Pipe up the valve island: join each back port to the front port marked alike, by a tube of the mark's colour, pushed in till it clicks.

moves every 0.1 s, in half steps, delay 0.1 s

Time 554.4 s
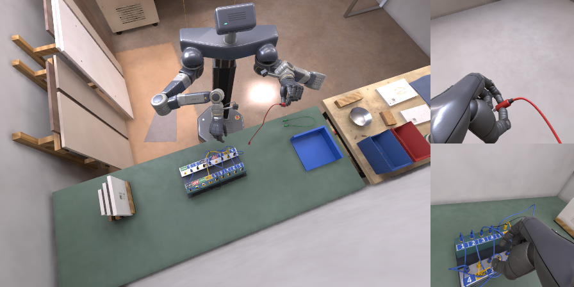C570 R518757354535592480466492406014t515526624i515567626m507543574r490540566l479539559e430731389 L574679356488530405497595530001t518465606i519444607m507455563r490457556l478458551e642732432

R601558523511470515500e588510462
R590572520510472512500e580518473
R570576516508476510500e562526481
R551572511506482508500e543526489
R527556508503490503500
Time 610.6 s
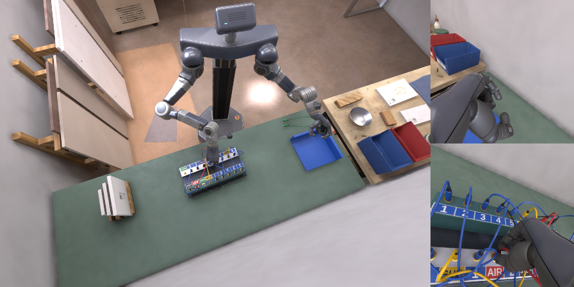C570 R506799334514599500496501400000t515537625i516558626m506544574r490541566l479539560e428756394 L637744348483564425402500522014t517474607i518432608m507456574r490460566l478461560e633773438

hold
Rt500501499i500497499
Rt501502500
Rt501504499i501495499
Rt501509497i501491497m500500498r500500498l500500498
Rt502514495i503486495m500500497r500500497l501500497
Rt501513496i502487495m500500497
Rt502512496m500500497r500500497l501501497
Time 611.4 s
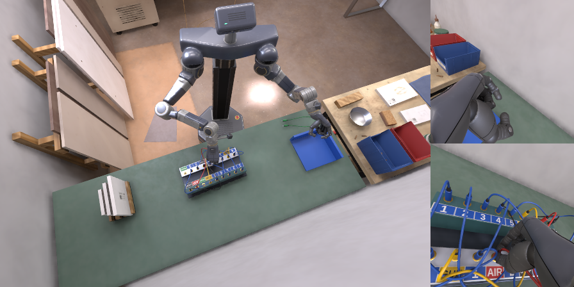C570 R506799334514599500496501400000t515538624i517555625m506544572r490541563l479539557e428756394 L637744348483564425402500522014t517474607i518432608m507456574r490460566l478461560e633773438

Rt502513496m500500497r500500497
Rt502512496i502488496m500500497l500500498
R493502503499500494500t502511496i502489496m500500497r499500497l500500498
R489504502500500490500t502510497m500500497l500500498
R485508501501500488500t501509497i501491497m500500497r500501497l500501498
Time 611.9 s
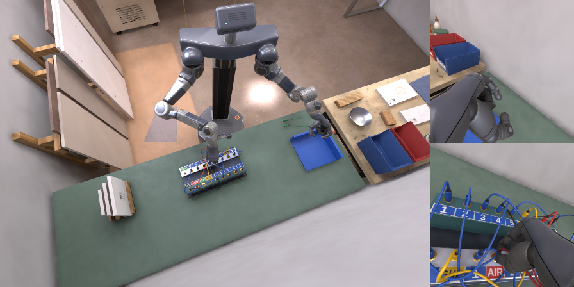C570 R506799334517599500496500400000t515538624i516555626m506544568r490541560l479540554e427757395 L637744348483564425402500522014t517474607i518432608m507456574r490460566l478461560e633773438

R487514501501500488500t501508497m500500497l500501498
R489520502i501492497m500500497r500501498
R493524503m500501498r499501499l500501499
R495524503t501512497i502489496
Rt501514496i502488496m500501499r500501499
